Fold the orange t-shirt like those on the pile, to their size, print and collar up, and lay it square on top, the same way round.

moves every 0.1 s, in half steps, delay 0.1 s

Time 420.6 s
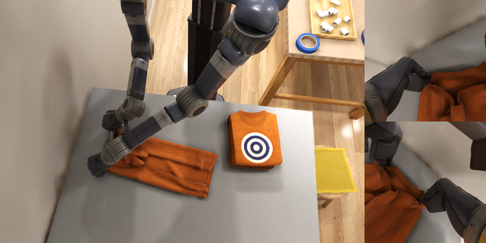C568 R423773352500600500400500503000t512547621i521543623m501553627r488547622l472549610e455733430 L414774314500600500598500520000t512458623i521453624m504447627r488453621l472451609e506714357

R492478504502500504500 L492478506500500504500
R492476504 L492474506
R492474504502500504500 L494472504502500504500
R492470504502500506500 L494470504502500506500
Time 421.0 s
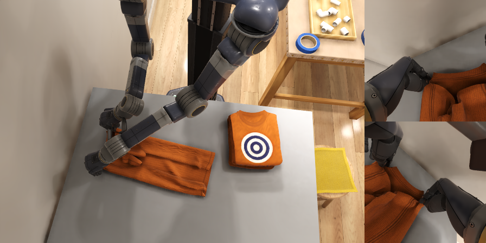C568 R421768353497600501400497503000t512548621i521543623m501553627r488547622l472549610e455733429 L412769315497600501598502520000t512458623i521453624m504447627r488453621l472451609e505714357

R494468504502500508500 L494468504502500506500
R496468504502500508500 L494468504502500506500
R498472502502500508500 L496470502502500508500
R502474500502500508500 L502474502502500510500
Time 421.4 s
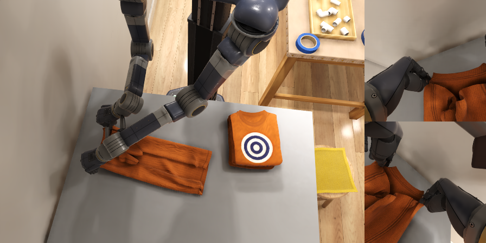C568 R419761353492600502400492503000t512548621i521543623m501553627r488547622l472549610e454733428 L410762315493600502598507520000t512458623i521453624m504447627r488453621l472451609e506715357

R510478498504500510500 L512478499504500510500
R520480495504500510500 L522480495504500510500
R528484493503500512500 L530482493503500512500
R534486492503500512500 L534486492503500512500
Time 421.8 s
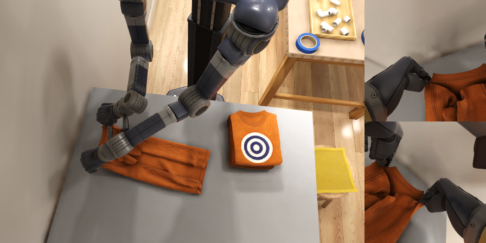C568 R422757352485599504401484502000t512548621i521543623m501553627r488547622l472549610e454733425 L412757314485599504597514520000t512458623i521453624m504447627r488453621l472451609e510719359

R534490492504500510500 L534490492504500510500
R532494493504500510500t509533478 L532494491504500510500
R530496493502500508500 L530498493504500508500
R530498493502500508500 L528498493502500508500
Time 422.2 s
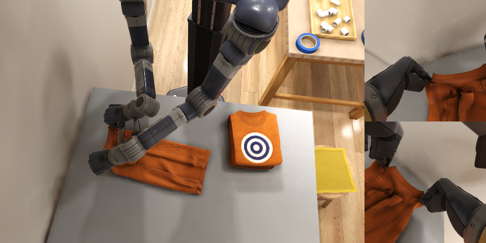C568 R429755351476597507403476502000t512548621i521543623m501553627r488547622l472549610e455732421 L419755312476597507595522521000t512458623i521453624m504447627r488453621l472451609e516722361

R530498493502500506500 L528498493502500508500
R530498493502500506500 L530498493502500508500
R528500493502500506500 L530498493502500506500
R526498495502500506500 L528500495502500504500
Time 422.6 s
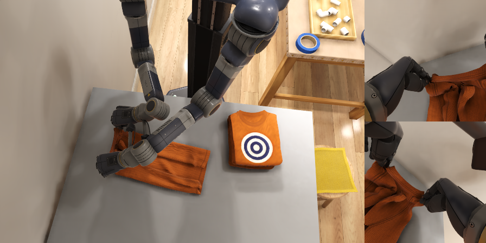C568 R435755349471595508404471501000t512548621i521543623m501553627r488547622l472549610e456731418 L425755311471595508594527521000t512458623i521453624m504447627r488453621l472451609e521725362

R524498495e513496487 L524498495502500504500
R522500495502500502500e520498491 L520500495502500504500
R518500497500500502500e518498493 L516498497
R512500499500500502500e512498497 L514500499
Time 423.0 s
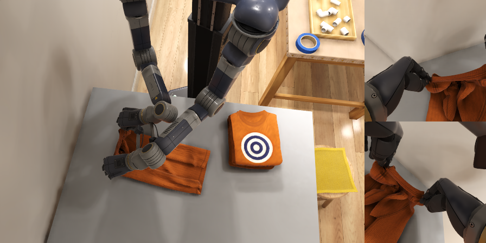C568 R440755347468594509405468501000t512548621i521543623m501553628r488547622l472549610e459731416 L430755309468594509593530522000t512458623i521453624m504447627r488453621l472451609e523726363

R508500500e508498496 L510500500500500502500
R506500500e506498496 L506498500
hold
hold
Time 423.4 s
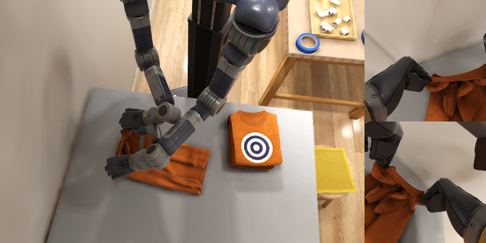C568 R442755347468594509405467501000t512548621i521543623m501553628r488547622l472549610e461730415 L432755309467594509593530522000t512458623i521454624m504447627r488453621l472451609e524727364

R500498502500500502500
hold
hold
hold
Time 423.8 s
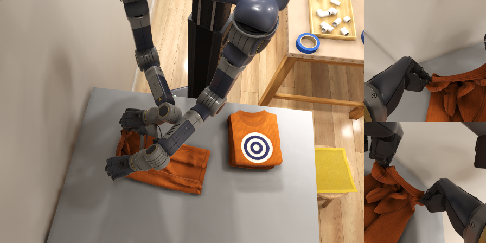C568 R441755347467594509406467501000t512548621i521543623m501553628r488547622l472549610e461730415 L432755309467594509593530522000t512458623i521454624m504447627r488453621l472451609e524727364

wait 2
Le509500488
Le517500481
Le517500481
hold
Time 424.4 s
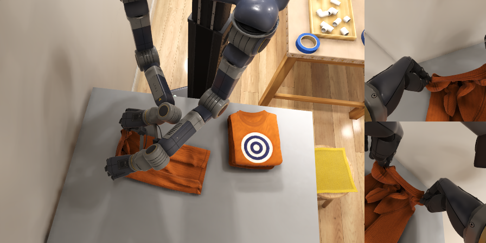C568 R441755347467594509406467501000t512548621i521543623m501553628r488547622l472549610e461730415 L432755309467594509593530522000t512458623i521454624m504447627r488453621l472451609e527727361

hold
hold
B499502500
B496511500
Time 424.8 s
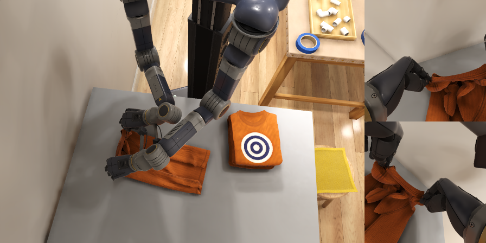C568 R442755347467594509406467501000t512548621i521543623m501553628r488547622l472549610e461730415 L432755309467594509593530522000t512458623i521454624m504447627r488453621l472451609e528727361

B492526500
B488539500
B486546500
L510498498 B486545500
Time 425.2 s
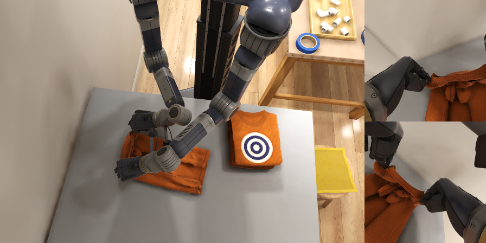C568 R457755343467594509406467501000t512548621i521543623m501553628r488547622l472549610e477730412 L448755305467594509593530522000t512458623i521454624m504447627r488453621l472451609e544727357

B488537500
B492523500
hold
hold
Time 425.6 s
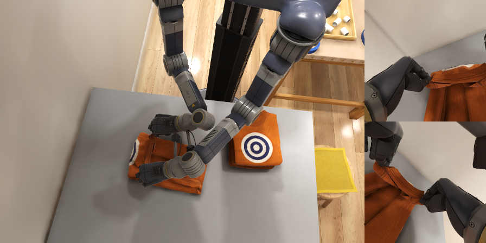C568 R470754341466594510406466501000t512548621i521543623m501553628r488547622l472549610e488730410 L461755303467594510593531522000t512458623i521454624m504447627r488453621l472451609e555727355

hold
hold
hold
hold
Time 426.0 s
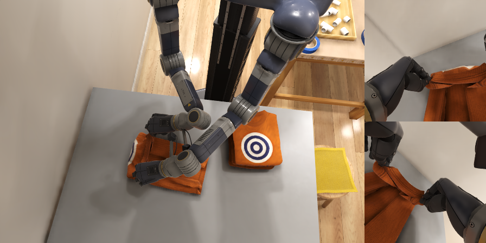C568 R468755341467594509406467501000t512548621i521543623m501553628r488547622l472549610e487730410 L458755303467594509593530522000t512458623i521453624m504447627r488453621l472451609e554727355

hold
hold
hold
hold
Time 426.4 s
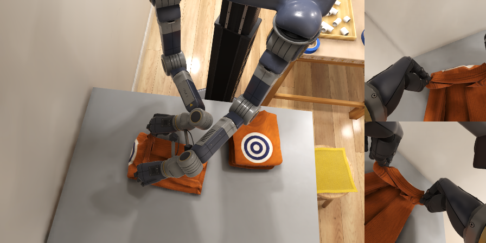C568 R468755341467594509406467501000t512548621i521543623m501553628r488547622l472549610e488730410 L459755303467594509593530522000t512458623i521453624m504447627r488453621l472451609e555727355

hold
B499502500
B496512500
B491526500
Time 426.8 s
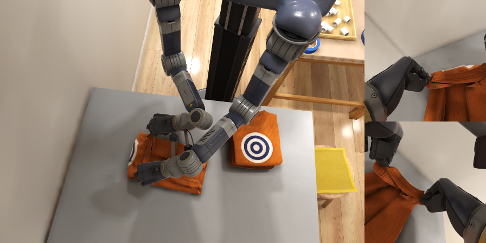C568 R470755341467594509406467501000t512548621i521543623m501553628r488547622l472549610e490730409 L460755303468594509593530522000t512458623i521453624m504447627r488453621l472451609e557727355

B487538500
B486542500
B488537501
B492523501
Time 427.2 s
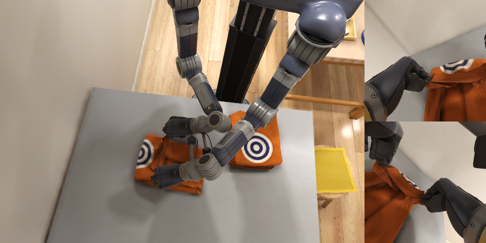C568 R490754337466594509406466501000t512548621i521543623m501553628r488547622l472549610e507730406 L480755299466594509593531522000t512458623i521453624m504447627r488453621l472451609e574727351

hold
hold
hold
hold
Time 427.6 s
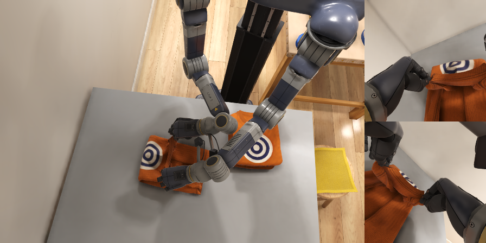C568 R489755338467594509406467501000t512548621i521543623m501553628r488547622l472549610e509731406 L479755299468594509593530521000t512458623i521453624m504447627r488453621l472451609e576727351

hold
hold
hold
hold
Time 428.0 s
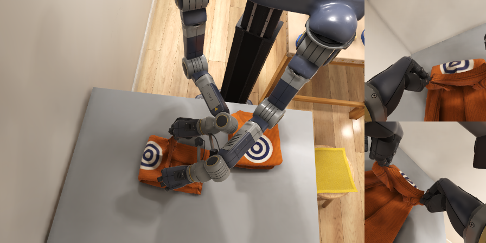C568 R491754337467594509406466501000t512548621i521543623m501553628r488547622l472549609e509730405 L481755299467594509593531522000t512458623i521453624m504447627r488453621l472451609e576727351

hold
hold
hold
hold
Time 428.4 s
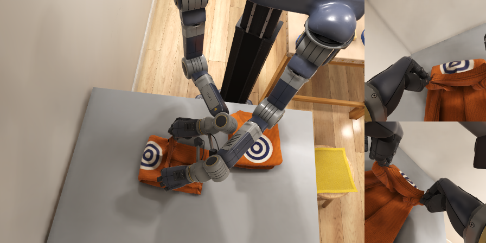C568 R490755337467594509406467501000t512548621i521543623m501553628r488547622l472549610e509730405 L480755299467594509593530522000t512458623i521453624m504447627r488453621l472451609e576727351

hold
Le506498492
Le517498481
Le521496475
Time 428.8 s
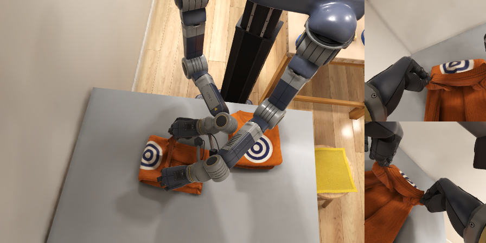C568 R490755337467594509406467501000t512548621i521543623m501553628r488547622l472549610e509730405 L480755299467594509593530522000t512458623i521453624m504447627r488453621l472451609e578727349

Le521496475
Le521494473
Le523492471
Le523490471
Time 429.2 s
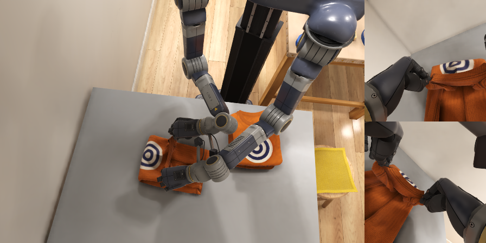C568 R490755337467594509406467501000t512548621i521543623m501553628r488547622l472549609e509730405 L481755299467594509593530522000t512458623i521453624m504447627r488453621l472451609e583726343

Le521490471
Le521488469
Le521484467
Le519482467
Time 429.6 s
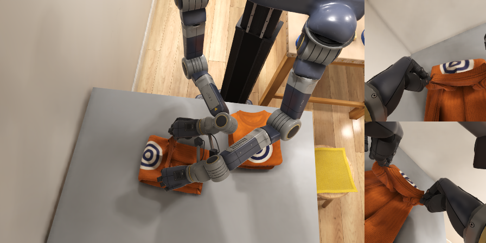C568 R490755337467594509406467501000t512548621i521543623m501553628r488547622l472549609e509730405 L481755299467594509593530522000t512458623i521453624m504447627r488453621l472451609e588723337

Le520480465
Le520478463
Le518474463
Le516472463
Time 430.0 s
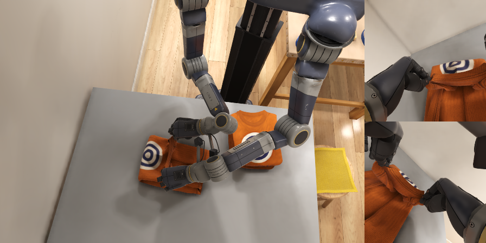C568 R490755337467594509406467501000t512548621i521543623m501553628r488547622l472549609e509730406 L481755299467594509593530522000t512458623i521453624m504447627r488453621l472451609e593718329

R502500502 L502498502e511480474
R504500500 L504498502e506492490
R508498500500500502500 L506498500500500502500
R510498498502500504500e516498495 L510500498502500504500
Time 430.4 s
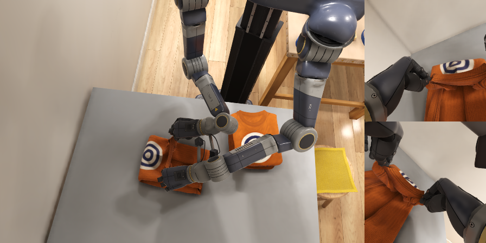C568 R491755337466594509406466501000t512548621i521543623m501553628r488547622l472549609e509730405 L481755299467594509593531522000t512458623i521453624m504447627r488453621l472451609e595716326

R514500497502500504500e522496493 L514500497502500504500
R518500495502500504500e522494491 L518498495500500506500
R520500493502500506500e525494489 L522500493502500506500
R524502491502500508500e527492487 L526502491504500506500
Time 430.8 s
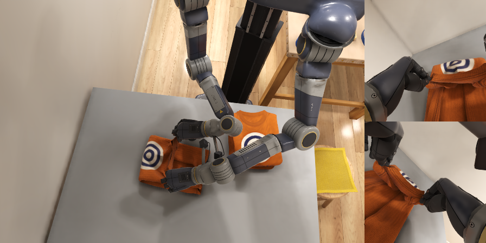C568 R495755335463592511407462500000t512548621i521543623m501553628r488547622l472549610e515729403 L485755297463592511591534522000t512458623i521454624m504447627r488453621l472451609e598718328

R526502491502500508500e527490485 L526502491502500508500
R526502491502500508500e527490487 L526502491502500508500
R526502493502500508500e529490487 L526504493502500508500
R526504493502500508500e527488487 L526502491502500508500
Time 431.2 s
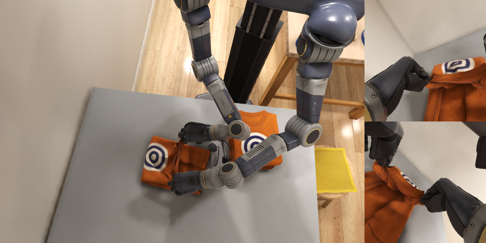C568 R500755333457589512410456500000t512548621i521543623m501553628r488547622l472549609e521727401 L491756295457589512589540523000t512457623i521453624m504447627r488453621l472451609e602720333

R526504493502500506500e525488485 L526504493502500508500
R524504493502500506500e525488485 L524504493502500506500m502518490
R524506493502500508500e525486485 L524504495504500506500
R524506493502500508500e525484485 L524506493504500506500
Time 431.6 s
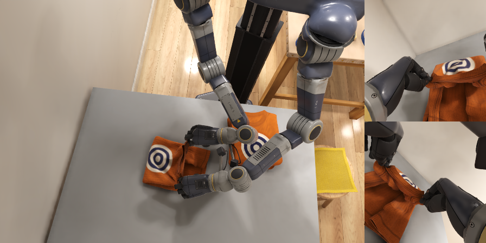C568 R506757331451586514413451499000t512548621i521543623m501553628r488547622l472549610e526724397 L496757293452587514587544524000t511456622i521454624m502446627r488453621l472451609e605723337

R524506495502500506500e523484485 L524508493502500506500
R524510495502500506500e521484483 L524508495502500508500
R524512495502500506500e521482481 L524510495502500508500
R524512495502500506500e521480479 L524514495502500506500
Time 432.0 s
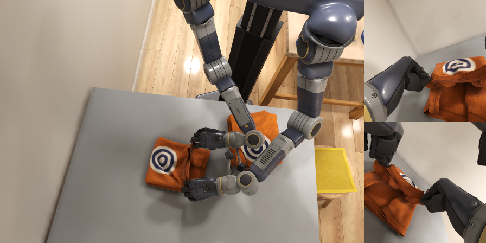C568 R511759329447583515416446498000t512548621i521543623m501553628r488547622l472549609e531721394 L502759291447583515584549525000t511456622i521454624m502446627r488453621l472451609e606725340

R524512495500500506500 L524512493502500506500e508500504
R522512495500500506500 L522514495502500506500e512496499
R520512495502500506500 L520512497500500506500e512496497
R518512497502500504500 L518512497500500504500e508498498
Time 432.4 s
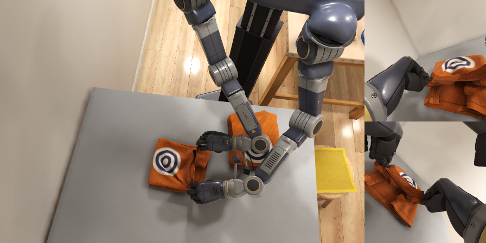C568 R516762328442580516419442497000t512548621i521543623m501553628r488547622l472549609e536715388 L507762290443580516581553525000t511456622i521454624m502446627r488453621l472451609e609725341

R514510499502500502500 L514508499502500504500e506498496
R510508500500500502500 L510508500e504496496
R506504500500500502500 L508504500500500502500e502498496
R504502500 L506502500
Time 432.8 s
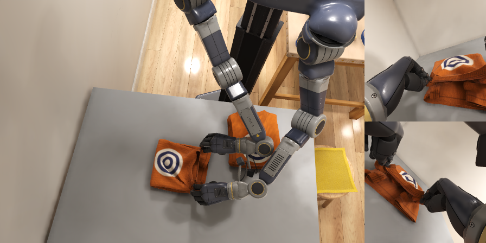C568 R519764327441579517420440497000t512548621i521543623m501553628r488547622l472549609e538711384 L509764289441579517580555526000t511456622i521454624m502446627r488453621l472451609e610724341

hold
hold
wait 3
R498498504 L498498502
hold
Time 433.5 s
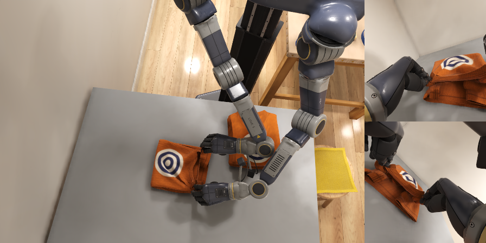C568 R519764327441579517420440497000t512548621i521543623m501553628r488547622l472549609e538710383 L510764289441579517580555526000t511456622i521454624m502446627r488453621l472451609e610724341

hold
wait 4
R498500504
hold
hold
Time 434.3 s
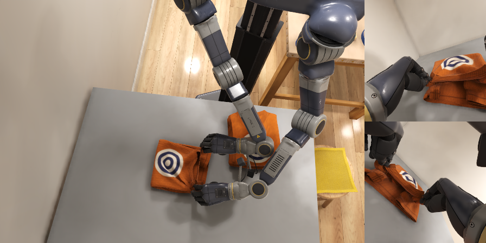C568 R519764327441579517420440497000t512548621i521543623m501553628r488547622l472549610e538711383 L509764289441579517580555526000t511456622i521454624m502446627r488453621l472451609e610724341

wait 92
R502498502 L502500502
R504500502 L504500502
R504502502500500498500 L506502502498500498500
R506504502 L506502500498500496500
